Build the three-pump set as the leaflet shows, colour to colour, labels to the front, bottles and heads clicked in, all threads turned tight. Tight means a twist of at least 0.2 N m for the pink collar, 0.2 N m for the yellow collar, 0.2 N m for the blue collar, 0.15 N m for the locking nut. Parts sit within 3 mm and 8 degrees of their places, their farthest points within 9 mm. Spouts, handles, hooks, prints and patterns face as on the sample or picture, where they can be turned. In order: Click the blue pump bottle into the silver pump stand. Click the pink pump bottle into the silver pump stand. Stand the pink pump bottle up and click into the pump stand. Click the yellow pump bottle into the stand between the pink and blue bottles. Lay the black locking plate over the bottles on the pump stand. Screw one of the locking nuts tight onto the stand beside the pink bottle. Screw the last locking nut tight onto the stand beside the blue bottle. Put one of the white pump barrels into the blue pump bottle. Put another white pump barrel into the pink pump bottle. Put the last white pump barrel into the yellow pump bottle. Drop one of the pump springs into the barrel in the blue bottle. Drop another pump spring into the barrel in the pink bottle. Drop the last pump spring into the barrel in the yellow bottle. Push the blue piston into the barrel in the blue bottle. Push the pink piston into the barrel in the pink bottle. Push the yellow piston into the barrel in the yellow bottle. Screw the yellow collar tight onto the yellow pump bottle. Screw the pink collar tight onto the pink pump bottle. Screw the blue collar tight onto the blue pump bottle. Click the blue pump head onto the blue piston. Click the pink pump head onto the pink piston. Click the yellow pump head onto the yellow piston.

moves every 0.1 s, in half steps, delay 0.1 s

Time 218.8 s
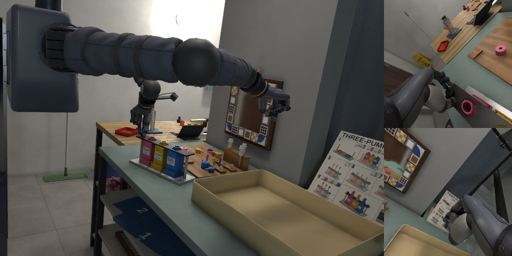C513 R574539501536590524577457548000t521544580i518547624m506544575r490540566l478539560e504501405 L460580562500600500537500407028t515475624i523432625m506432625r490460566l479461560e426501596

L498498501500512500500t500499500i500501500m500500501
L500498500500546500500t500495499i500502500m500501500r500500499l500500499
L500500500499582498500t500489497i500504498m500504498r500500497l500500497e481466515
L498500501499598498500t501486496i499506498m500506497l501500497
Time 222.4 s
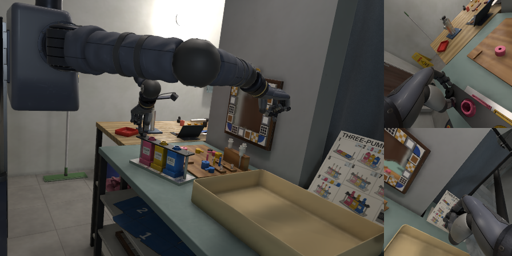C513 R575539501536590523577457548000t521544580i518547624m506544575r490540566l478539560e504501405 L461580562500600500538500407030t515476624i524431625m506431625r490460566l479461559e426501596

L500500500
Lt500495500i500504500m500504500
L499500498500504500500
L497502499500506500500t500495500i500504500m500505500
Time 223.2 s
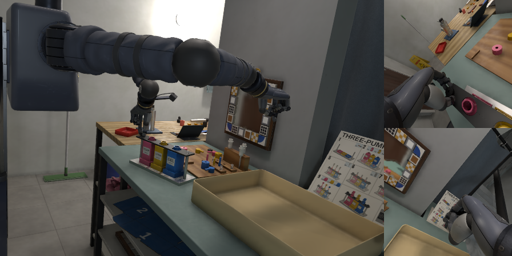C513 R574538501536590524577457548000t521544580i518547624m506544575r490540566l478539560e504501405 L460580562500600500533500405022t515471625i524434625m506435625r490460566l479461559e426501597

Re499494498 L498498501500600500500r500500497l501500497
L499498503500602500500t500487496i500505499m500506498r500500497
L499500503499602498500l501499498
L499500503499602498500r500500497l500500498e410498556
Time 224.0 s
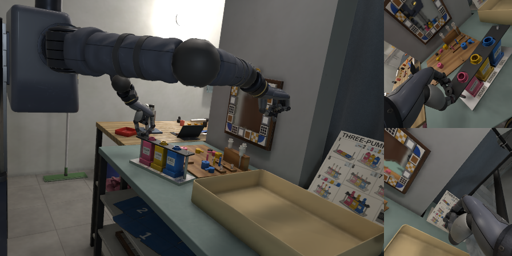C513 R574538501536590524577457548000t521544580i518547624m506544575r490540566l478539560e504501405 L460580562499600500408499461017t516469624i524437625m506437625r490460559l479460554e398496613

L500500500497604499500
L503498501497582499500e497430490
L503498501498542496500m500507498r500499499l500499499
L503498501499512498500
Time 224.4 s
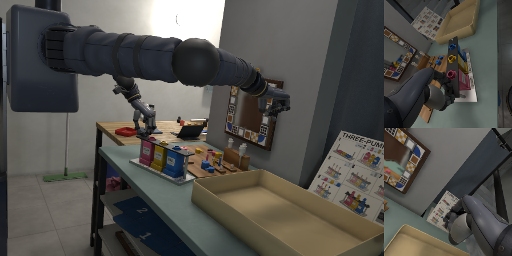C513 R574538501536590523577457548000t521544580i518547624m506544575r490540566l478539560e504501405 L460580562499600500405499531017t516469624i524437625m506436625r490459557l478459552e388487615

hold
Lm500506498r499499499
Lt500493498i499503499m500503499r500499500
L503498501500496500500t500499500i500501500m500501500r500501500
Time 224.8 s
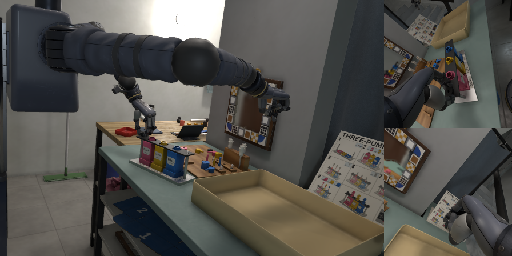C513 R574538501536590523577457548000t521544580i518547624m506544575r490540566l478539560e504501405 L460580562500600500407500536017t516469624i524437625m506436625r490458556l478458551e388485615

L502500499500478500500t500501500i500499500m500499500r500501500
L500502500500442500500t500502500i500497500m500497500e479578516
L498500501500412500500t500502500i500495500m500496500
L501498502500400500500t501502500m500496500
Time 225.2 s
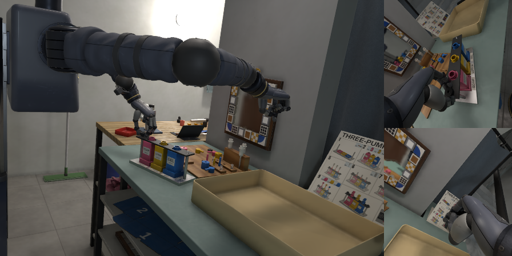C513 R574539501536590523577457548000t521544580i518547624m506544575r490540566l478539560e504501405 L460580562499600500400499508022t515472624i524435625m506434625r490458556l478458551e386493617

L502498499502396499500t500502500r500500501l500500501e577544482
L503500496502396499500t500502500i500499500r500500503
L503500496502396499500t499502500i500499500m500499500r500501503l501502505e598534462
L500502500501396502500i500499500r500501506l501501503e598524453
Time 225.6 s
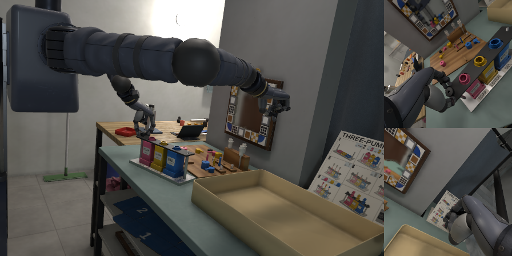C513 R575539501536590523577457548000t521544580i518547624m506544575r490540566l478539560e504501405 L460580562500600499423500436028t516474624i524432625m506431625r490459558l478458552e398505614

L498500501501398502500l501502505
L497500499501398502500t500501500l500501504e576514451
L498500496501398502500r500500502l500501504e577472448
L502498499504396503500i500499500r500500502l500500502e574442448
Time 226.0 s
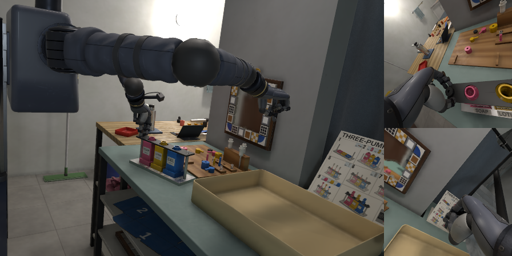C513 R574538501536590523577457548000t521544580i518547624m506544575r490540566l478539560e504501405 L460580562500600499479499402029t515475624i524431625m506431625r490460563l479461557e416510604

Re500500500 L500498500502412504500r500500502e550454458
L500498500501452502500r500500502
hold
L496500502500498500500
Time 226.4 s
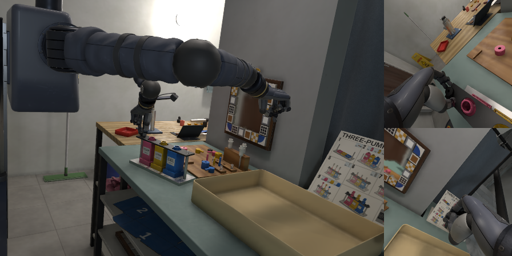C513 R575539501536590524577457548000t521544580i518547624m506544575r490540566l478539560e504501405 L460580562500600500538500407030t515476624i524430625m506431625r490460566l478461559e426502596

hold
hold
L502500499500502500500t500495500i500504500m500505500
L502500499500506500500
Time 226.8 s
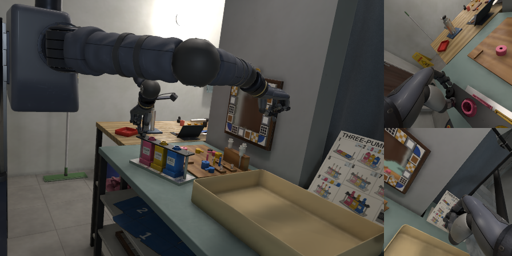C513 R574539501536590523577457548000t521544580i518547624m506544575r490540566l478539560e504501405 L460580562500600500538500407030t515476624i524430625m506431625r490460566l478461559e426502596

L500500500500506500500i500504500m500505500
L500500500500512500500t500497500i500504500m500503500
L500500500500548500500i499500500m500501499
L500500500500586500500t500493498i499501499m500503498r500500498l501500498e478468518
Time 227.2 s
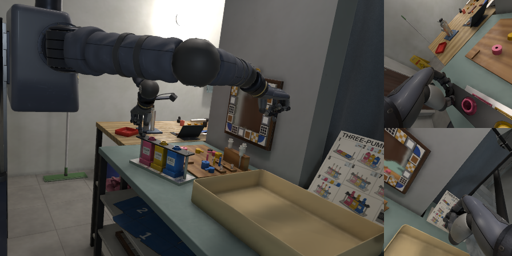C513 R574538501536590523577457548000t521544580i518547624m506544575r490540566l478539560e504501405 L460580562500600500533500405020t515471624i524435625m506436625r490460566l478461559e426502596

Re500494500 L500498500499604498500t500495498m500502499r500500497e466456525
L500498500499606498500t500494498m500503499r500500497l501500497
L501498502500606500500t500494498i500502500r500500497e443458537
L500500500500608500500t500492498i500503500m500504499r500500497l500500498e419482549
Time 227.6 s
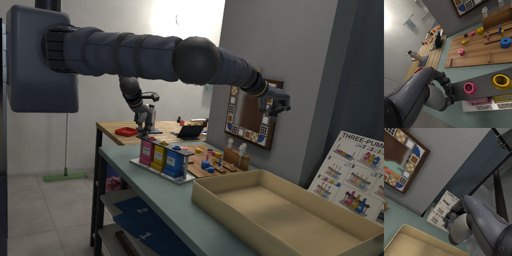C513 R574538501536590524577457548000t521544580i518547624m506544575r490540566l478539560e504500405 L460580562500600500463500407019t516470624i523435624m506436625r490460563l479461557e419494602

L502500499498608501500t500491498m500504499r500500497l500500498e386518567
L502498499497606499500t500493498m500503499r500500497l500499498e372532562
L500498500499608498500l501499498
L502500499501602497500i500501499r500499497l500499498
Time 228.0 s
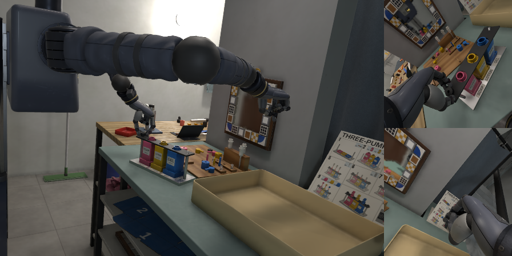C513 R574538501536590523577457548000t521544580i518547624m506544575r490540566l478539560e504500405 L460580562499600499404499471018t516470624i523436625m506437625r490460560l479460554e397495613

L504498498499564498500t498492498i500502499m500503499l500499498
Lt496493498
Lt496491497r499499499l500499499
Lt496489497i499503499m500503499l500499499
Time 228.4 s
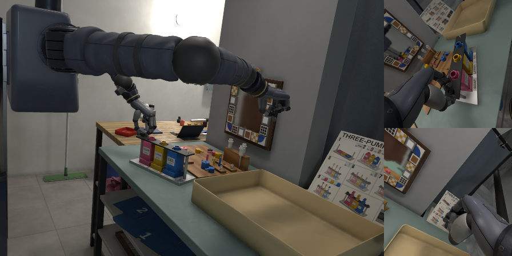C513 R574539501536590524577457548000t521544580i518547624m506544575r490540566l478539560e504500405 L460580562500600500400500509018t518470624i524436624m506438624r490459557l479459552e388491616

L501498497t497491498r500499499
L501498497500498500500t499497500i500501500m500501500r501500500
L503500496500490500500t500501500i500499500m500499500l500501501e501516502
L501500497500456500500t500503500i500498500m500498500r500501501e512540501
